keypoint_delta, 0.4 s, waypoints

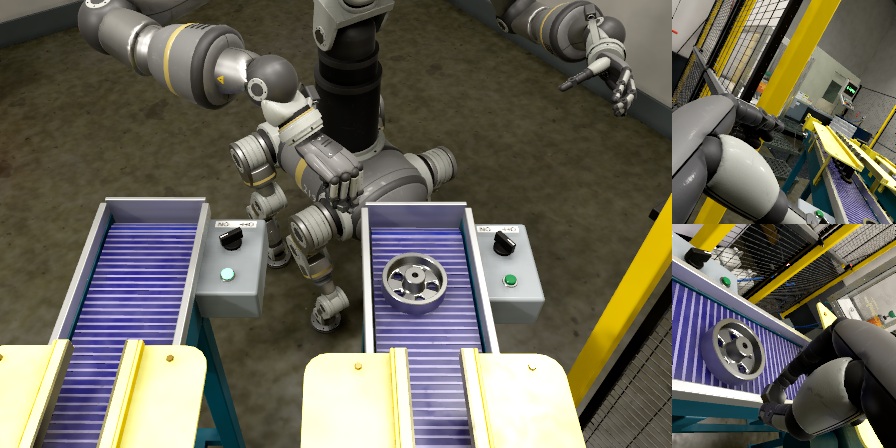R 8 641 619, 6 97 -23, 84 -17 -52, 5, tips 13 27 105, 13 51 106, 6 38 53, -9 36 47, -18 36 43. L 421 607 842, -75 19 -63, -58 28 77, 81, tips 13 10 103, 18 -89 104, 3 -89 105, -11 -90 102, -24 -88 86. Camera 770, 0 74 67, 100 0 0

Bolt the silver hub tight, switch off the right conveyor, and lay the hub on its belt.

R495519475501500508492503512t502518494i503481492m500500500r500500500l500500500 L500500500
